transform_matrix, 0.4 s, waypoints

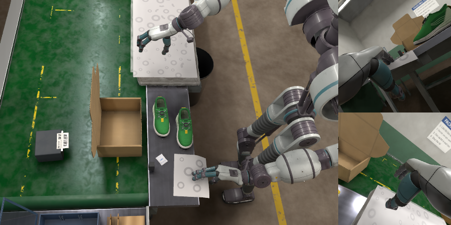R 605 -320 226, 22 0 -98, 98 0 22, 92, tips 22 2 153, 30 114 155, 6 115 154. L 373 233 -27, 72 1 -69, -69 0 -72, 117, tips 21 9 153, 30 -128 154, 6 -128 154. Base. Camera 691 777 1480, -10 -51 -85, -100 5 8
right matrix: 0.001 0.976 0.218 0.605 1.000 -0.001 -0.003 -0.320 -0.003 0.218 -0.976 0.226; gripper: 0.092; thumb: 0.022 0.002 0.153; index: 0.030 0.114 0.155; middle: 0.006 0.115 0.154
left matrix: 0.010 -0.692 0.722 0.373 -1.000 0.002 0.015 0.233 -0.012 -0.722 -0.692 -0.027; gripper: 0.117; thumb: 0.021 0.009 0.153; index: 0.030 -0.128 0.154; middle: 0.006 -0.128 0.154
base: 0.000 0.000 0.000

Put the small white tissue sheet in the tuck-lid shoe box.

right matrix: -0.007 0.976 0.218 0.605 1.000 0.006 0.004 -0.320 0.002 0.218 -0.976 0.225; gripper: 0.093; thumb: 0.022 0.001 0.153; index: 0.030 0.116 0.155
left matrix: 0.009 -0.709 0.705 0.363 -1.000 0.003 0.016 0.233 -0.013 -0.705 -0.709 -0.033; gripper: 0.100; thumb: 0.022 0.010 0.153; index: 0.030 -0.116 0.156; middle: 0.006 -0.118 0.155
base: 0.000 0.000 -0.001
